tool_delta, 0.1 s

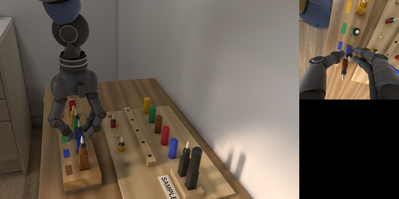R -159 406 559, 0 100 0, 85 0 53, 23, tips 0 -24 177, 15 22 178, -15 21 178. Camera 517, 3 47 88, 100 -6 0

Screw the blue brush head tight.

R500500499500500498500t500500500i500500500m500501500
